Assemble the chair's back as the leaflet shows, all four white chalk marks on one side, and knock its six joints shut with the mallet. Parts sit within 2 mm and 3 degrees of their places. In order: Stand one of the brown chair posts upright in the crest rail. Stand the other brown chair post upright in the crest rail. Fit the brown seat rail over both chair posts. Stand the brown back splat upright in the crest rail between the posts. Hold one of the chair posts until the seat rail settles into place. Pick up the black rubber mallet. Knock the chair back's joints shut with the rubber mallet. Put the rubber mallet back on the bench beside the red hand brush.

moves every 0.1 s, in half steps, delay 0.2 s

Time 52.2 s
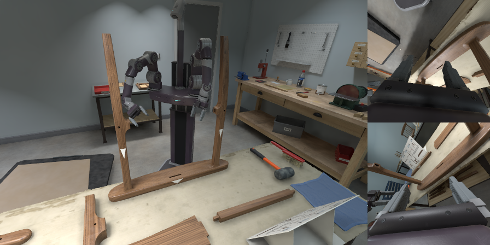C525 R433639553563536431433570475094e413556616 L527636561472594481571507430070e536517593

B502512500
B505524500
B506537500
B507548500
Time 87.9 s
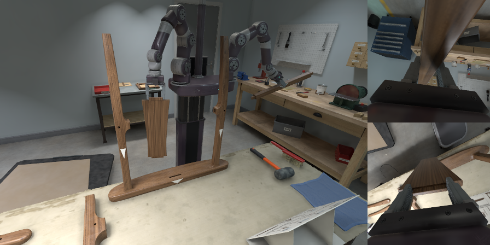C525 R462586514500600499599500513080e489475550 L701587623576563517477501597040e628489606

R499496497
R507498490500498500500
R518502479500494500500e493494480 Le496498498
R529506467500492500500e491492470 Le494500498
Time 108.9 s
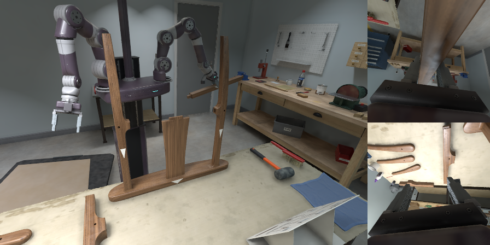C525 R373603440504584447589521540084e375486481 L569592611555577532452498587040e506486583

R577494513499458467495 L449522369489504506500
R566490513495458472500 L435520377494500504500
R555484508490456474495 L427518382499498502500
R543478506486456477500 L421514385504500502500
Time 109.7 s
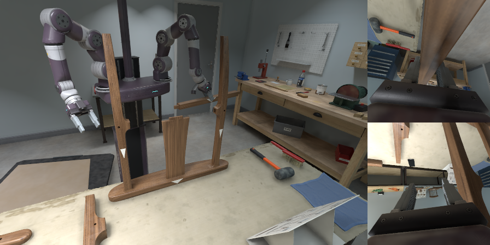C525 R400597442563566460554500584062e366490473 L545600557549583526452501588040e501485549

R513474514489452484500 L399488406500506511500
R512474518491452485500 L395484409497506512500
R511472520493452486500 L392480412494508513500
R513472521494452489500 L389476420492508514500
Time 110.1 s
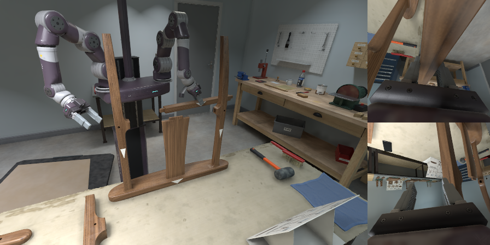C525 R403591444581555480522503598062e364493469 L524599536545585527454496589040e486483536

R517470520496452489500 L389474424490506513500
R524468521498452490500 L387470428492504509500
R526466520500454489500 L389470435493504506500
R523470517502460490500 L403474447495504502500
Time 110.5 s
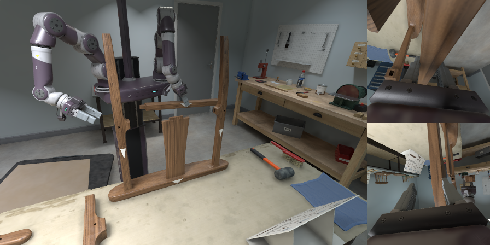C525 R406586448588547509487507599062e367494465 L500594518538590520458498591040e471478534

R518476514503468493500 L423480462496502498500
R509484508502482496500 L456488481
hold
L501496503
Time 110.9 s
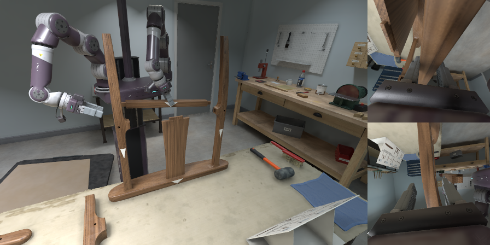C525 R411580450584542533461507592062e372494461 L481589507539591517460500591040e462478534

R502498505
hold
hold
R500498504 L501496503
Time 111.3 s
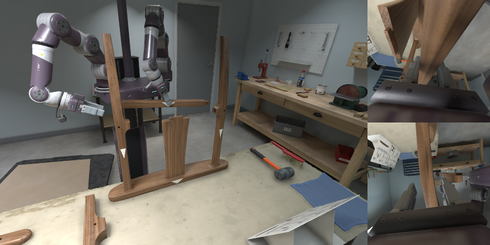C525 R411580451584542534460507591062e372494461 L480589507538591517460500591040e462478534

R501498507 L503496503
hold
hold
hold
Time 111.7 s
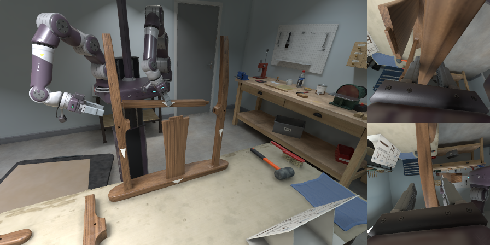C525 R411580451585542533460507592062e372494462 L480589507538591517460500592040e462478534

hold
R514504508
R529510513 L500498504
R543518516
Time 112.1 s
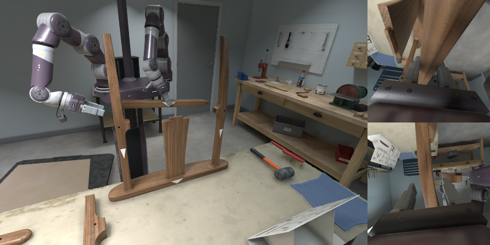C525 R411580451585542533460507592062e373494461 L481589507538591517460500592040e462478534

R549522517
R546520515
R534514512498502499500
R518506508
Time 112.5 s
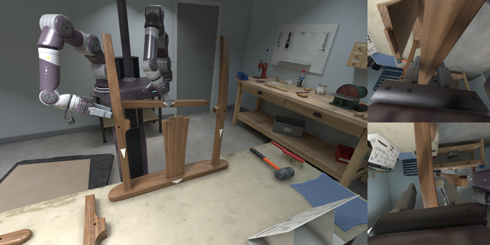C525 R421584454584542534460507591062e378496459 L481589507538591517460500592040e462478534

hold
hold
R498498504499500502460
R500498504499500502460
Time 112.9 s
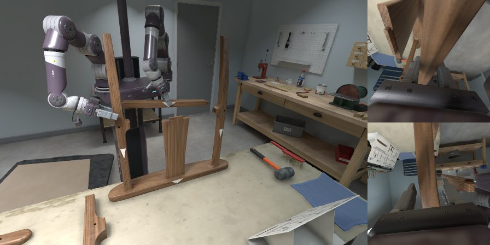C525 R424586455585542533461507592062e379497458 L481589507538591517460500592040e462478534

R501498503500500500460
R501498503500500500490
R500498504500500500490
R500498504500500500490
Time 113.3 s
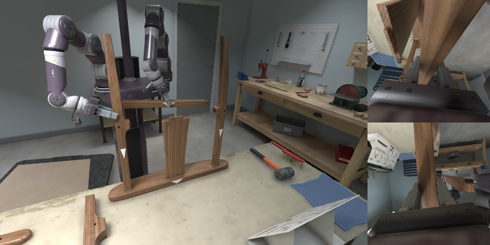C525 R424586455585542533461508592040e379496459 L481589507538591517460500592040e462478534

hold
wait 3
R502498505
hold
hold
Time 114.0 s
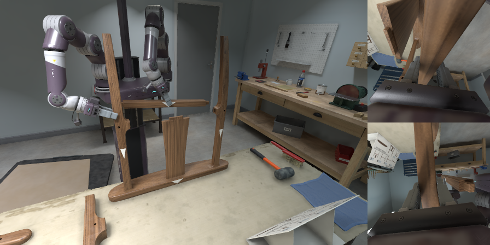C525 R424586455585542533461508592040e379496459 L481589507538591517460500592040e462478534

hold
R501494503
R501492503
R497486503501500498500
R490482502502500496500
